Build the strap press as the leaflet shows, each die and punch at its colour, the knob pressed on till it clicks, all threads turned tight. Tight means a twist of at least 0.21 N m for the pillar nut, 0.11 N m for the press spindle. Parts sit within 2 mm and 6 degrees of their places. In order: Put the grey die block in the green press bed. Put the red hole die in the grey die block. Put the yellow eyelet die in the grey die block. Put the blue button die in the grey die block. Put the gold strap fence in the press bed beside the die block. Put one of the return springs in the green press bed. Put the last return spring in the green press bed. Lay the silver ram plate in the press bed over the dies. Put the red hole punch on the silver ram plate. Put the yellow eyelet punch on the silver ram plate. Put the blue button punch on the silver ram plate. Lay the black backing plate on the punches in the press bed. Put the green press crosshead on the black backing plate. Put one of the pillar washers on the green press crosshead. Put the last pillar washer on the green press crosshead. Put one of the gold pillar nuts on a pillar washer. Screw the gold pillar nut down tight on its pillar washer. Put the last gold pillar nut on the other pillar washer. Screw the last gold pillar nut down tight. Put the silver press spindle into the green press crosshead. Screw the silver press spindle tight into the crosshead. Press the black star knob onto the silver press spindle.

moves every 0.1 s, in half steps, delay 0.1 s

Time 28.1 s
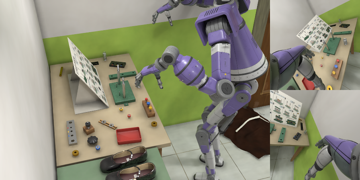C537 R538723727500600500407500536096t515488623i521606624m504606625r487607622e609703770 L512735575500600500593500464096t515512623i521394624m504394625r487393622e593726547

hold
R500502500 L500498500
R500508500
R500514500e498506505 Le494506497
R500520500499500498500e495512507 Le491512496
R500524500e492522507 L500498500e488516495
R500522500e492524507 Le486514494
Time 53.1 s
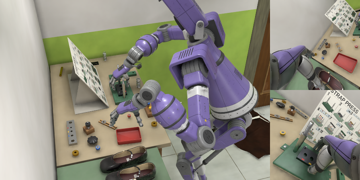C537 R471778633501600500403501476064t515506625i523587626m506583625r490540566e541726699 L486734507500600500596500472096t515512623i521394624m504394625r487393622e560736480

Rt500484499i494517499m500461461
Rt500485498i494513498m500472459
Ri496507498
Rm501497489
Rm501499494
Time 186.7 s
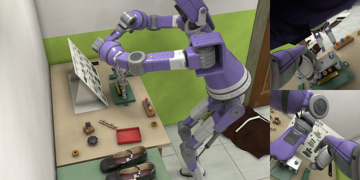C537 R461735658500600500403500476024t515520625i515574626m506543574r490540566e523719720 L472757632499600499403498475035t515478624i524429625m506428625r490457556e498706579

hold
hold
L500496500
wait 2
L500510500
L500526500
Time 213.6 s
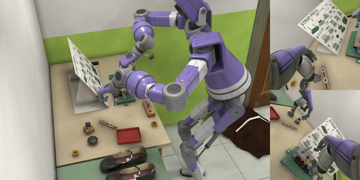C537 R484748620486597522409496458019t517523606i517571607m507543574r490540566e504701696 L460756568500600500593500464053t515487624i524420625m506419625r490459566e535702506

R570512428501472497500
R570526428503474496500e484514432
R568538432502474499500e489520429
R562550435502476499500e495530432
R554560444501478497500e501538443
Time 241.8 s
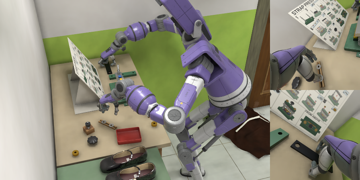C537 R445791708497600499403497476024t516519607i516573607m507544574r490540566e539727737 L460771568500600500593500464053t515487624i524420625m506419625r490459566e536735508

Rt500502500i500495500
Rt500502500i500495500
Ri500495500
Rt500504500i500501500
Rt500501500i500498499
Rt500506498i501494497m500500498r500500498
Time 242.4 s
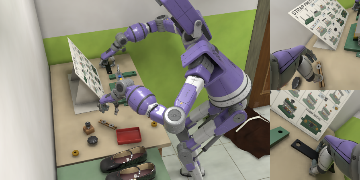C537 R445792708497600499403496476017t517524606i517568608m507544574r490540566e539728737 L460771568500600500593500464053t515487624i524420625m506419625r490459566e536735508

Rt501510497i502488495m500500497r500500497
Rt501512497i502488495m500500497
Rt501512496i502487494m500500497r500500497
Rm500500497r500500497
Rm500500497
Rm500500497r500500497
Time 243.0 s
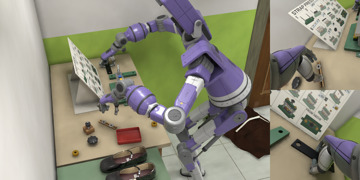C537 R445792708497600499403497476016t517524606i517567608m507544569r490540561e539728737 L460771568500600500593500464053t515487624i524420625m506419625r490459566e536735508

R500490500
R499474498m500500497r500501497
R499442494
R502418487m500500497r500501498
R509404475
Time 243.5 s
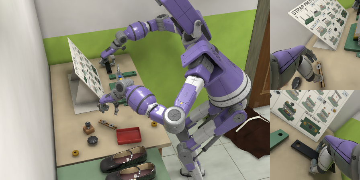C537 R445784707497600499403496476016t517524607i517567608m507544565r490541558e540724738 L460771568501600500593500464053t515487624i524420625m506419625r490459566e536735508

R514402463
R518408449t500512495i502487495m500501499r500501499
R523414438e491472500
R528424426
R529432419
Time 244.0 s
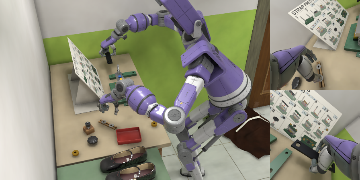C537 R450761695496600500403496476016t517525607i517567608m507545563r490542556e539718739 L460771568501600500593499464053t515487624i524420625m506419625r490459566e536735508

R530442413
R532450412
R536456406
R534464407e455488472
R535470404e449488464
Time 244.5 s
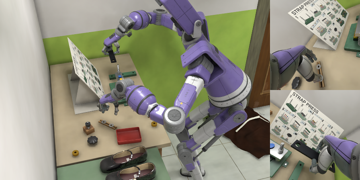C537 R458747671496600499403496476016t517525607i517567608m507545563r490542556e530715733 L460771568501600500593500464053t515487624i524420625m506419625r490459566e536735508

R535476401500498500500e446492459
R535484401e445496452
R536492403e444496446
R538506402e444502442
R533520414499500498500e452510444
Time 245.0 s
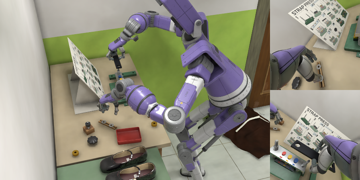C537 R467743645496600500403496476016t517525607i517567608m507545563r490542556e514714720 L460771568501600500593499464053t515487624i524420625m506419625r490459566e536735508

R522526440
R513530466
R505520488
hold
hold
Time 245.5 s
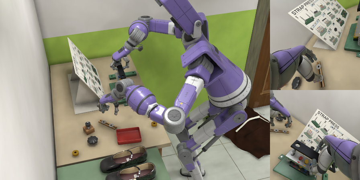C537 R472750634497600499403497476016t517525607i517567608m507545563r490542556e510717713 L460771568501600500593500464053t515487624i524420625m506419625r490459566e536735508

hold
hold
hold
hold
R500500500496498497500
R500502500492498498500
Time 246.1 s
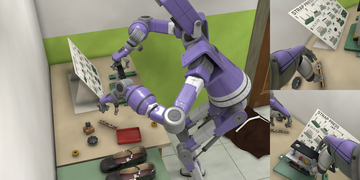C537 R472750634498600498403497475016t517525607i517567608m507545563r490542556e510718714 L460771568501600500593500464053t515487624i524420625m506419625r490459566e536735508

R498502501492498498500
R498500501494498497500
R500504500
R500512500
R500526500
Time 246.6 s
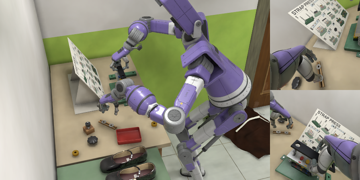C537 R472751634500600494403498474016t517525607i517567608m507545563r490542556e512719716 L460771568500600500593500464053t515487624i524420625m506419625r490459566e536735508

R500536500
R501538502
R500534500
R499520498
R499508498
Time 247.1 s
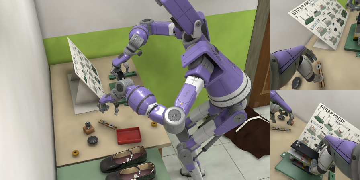C537 R471760634500600494403498474016t517525607i517567608m507545563r490542556e513724716 L460771568500600500593500464053t515487624i524420625m506419625r490459566e536735508

R501500497
R504498498
R503500501
R502500504
R500500504
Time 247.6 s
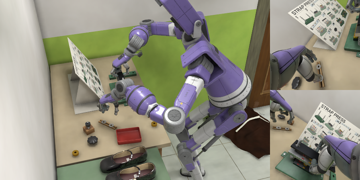C537 R472761634500600494403498474016t517525607i517567608m507545563r490542556e513725716 L460771568500600500593500464053t515487624i524420625m506419625r490459566e536735508

hold
R497498499
R496498497
R499500498
R501500497
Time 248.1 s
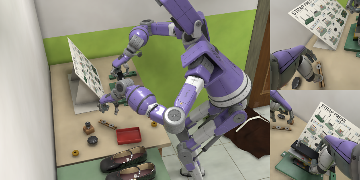C537 R471761634500600494403498474016t517524607i517567608m507545563r490542556e513725716 L460771568500600500593500464053t515487624i524420625m506419625r490459566e536735508

R502502499
Re501494502
R501500502
hold
R500500500
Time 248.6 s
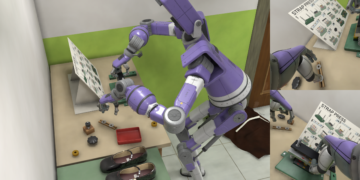C537 R472762634500600494403498474016t517525607i517567609m507545563r490542556e513725716 L460771568500600500593500464053t515487624i524420625m506419625r490459566e536735508

hold
hold
R500506500
R500514500
R500514500
R500510500
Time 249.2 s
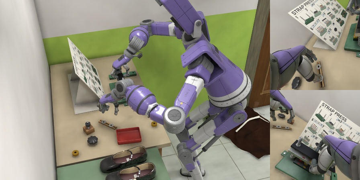C537 R472764634500600494403498474016t517525607i517567609m507545563r490542556e514726716 L460771568500600500593500464053t515487624i524420625m506419625r490459566e536735508

R500504500
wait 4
R500502500t500507497i501493497
Rt499500500i500499500
Rt500499500i500501500
Rt500498500i500502500
Rt500497500i500502500
Rt500497500i500503500
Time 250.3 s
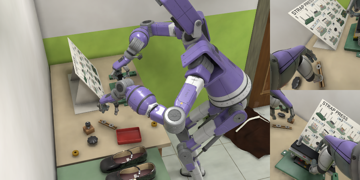C537 R472765633500600494403498474019t517523607i517569609m507545563r490542556e514727716 L460771568500600500593500464053t515487624i524420625m506419625r490459566e536735508

Rt498493500i499508499m500499504r500499504
Rt499496499i499507499m500499506r500498506
Ri499504499m500500506r500498507
Rm500500506r500499506
Rm500500505
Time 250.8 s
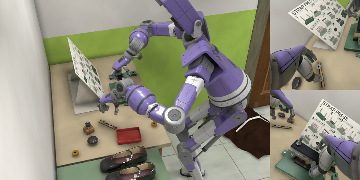C537 R472765634500600494403498474028t516517607i516576608m507544569r490540563e514727716 L460771568500600500593500464053t515487624i524420625m506419625r490459566e536735508

Rm500499504
R500498500m500500503r500500501
R500496500
R500494500
hold
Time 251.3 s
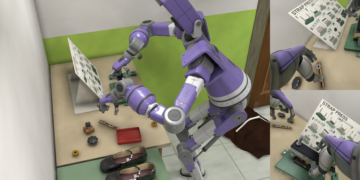C537 R472765634500600494403498474028t516517607i516576608m507544574r490540566e514726716 L460771568500600500593500464053t515487624i524420625m506419625r490459566e536735508

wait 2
Rt500500501i500501502
Rt502496508i500507510m499500511
Rt502487515i501518516m498514534
Rt500477516i505525514m499537547
Rt497476508i507520506m501558538
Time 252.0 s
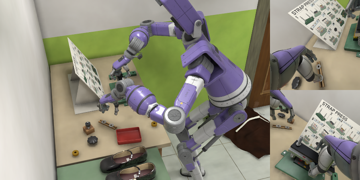C537 R471764634500600494403498474045t518509618i516590622m505548597r490540566e514726716 L460771568500600500593500464053t515487624i524420625m506419625r490459566e536735508

Rt500483501m500546520
Rt499492498i504503499m502547511
hold
Ri501501500m501508500
Rt499500500
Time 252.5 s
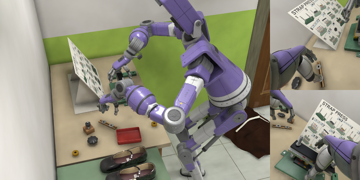C537 R471765634500600494403498474096t516488623i524605624m506606625r490540566e514726716 L459771568501600500593499464053t515487624i524420625m506419625r490459566e536735508

Rm500498500
hold
hold
hold
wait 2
R500474504500498500500t500511502i500495501m500494500
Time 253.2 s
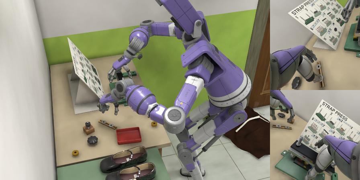C537 R472764634500600494403498474096t515488623i524606624m507606625r490540566e514726716 L460771568500600500593500464053t515487624i524420625m506419625r490459566e536735508

R500448509500492500500t500517502i500490501m500489500
R500434521500480500500t500517501i500488500m500487500
R499436532502470499500t500512500i500488500m500488500
R499448537502464499500t500510500i500488500m500488500e528464539
R499462537502464499500t500505500i500494500m500492500e532472538
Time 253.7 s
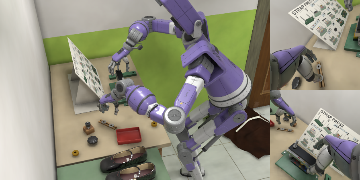C537 R472752638501600494408498462071t515506624i524592625m507592625r490540566e516720721 L460771568500600500593500464053t515487624i524420625m506419625r490459566e536735508

R498470538502464499500t500511500m500498500
R498478538501464502500t500502500i500498500m500499500
R499484537501464502500i500498500m500499500
R499488537502462499500t501507499i500493500m500493499r500500499
R499490537502462499500t500499500i500498500m500498500r500500501
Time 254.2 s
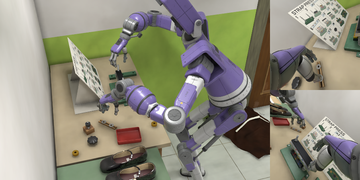C537 R472744648502600496426499433056t515514624i524584625m507585625r490540566e524715729 L460771568500600500593500464053t515487624i524420625m506419625r490459566e536734508

R499494537501464502500t500502500i500498500m500498500
R499498539501464502500t500495500m500500501r500500501
R499502539501462502500
R499506537500462500500t500497500
R499510537502464499500
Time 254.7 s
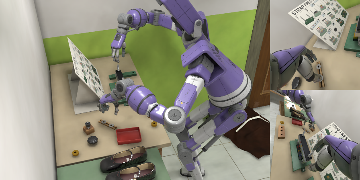C537 R471743659502600498456499410053t515514624i524581625m507581625r490540566e529716733 L460771568500600500593500464053t515487624i524420625m506419625r490459566e536734508

R499514537503464501500
R499518537501464502500
R499524537501462502500
R499528537501464502500e497502499
R499538537503464501500e496506497
